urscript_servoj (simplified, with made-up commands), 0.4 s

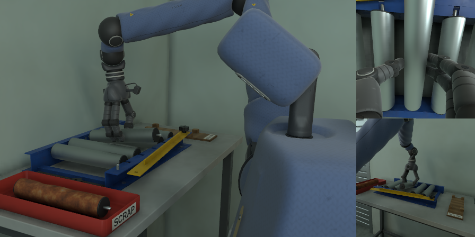R joints -9 139 7 110 -73 47 43, 563 -550 86, -14 2 -99, 20 98 -1, 42, tips 0 -33 176, 15 31 178, -15 31 178. Torso joints 368. Base. Camera 118 647 416, 20 -96 -21, -98 -22 3
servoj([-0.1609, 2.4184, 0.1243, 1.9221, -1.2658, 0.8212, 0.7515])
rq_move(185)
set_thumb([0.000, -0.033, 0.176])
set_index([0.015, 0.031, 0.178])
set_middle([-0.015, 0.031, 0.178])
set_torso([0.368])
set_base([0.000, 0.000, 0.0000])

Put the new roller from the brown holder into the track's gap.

servoj([-0.1621, 2.4121, 0.1251, 1.9266, -1.2619, 0.8148, 0.7574])
rq_move(210)
set_thumb([0.000, -0.007, 0.167])
set_index([0.015, 0.011, 0.172])
set_middle([-0.015, 0.011, 0.172])
set_base([0.000, 0.000, 0.0003])
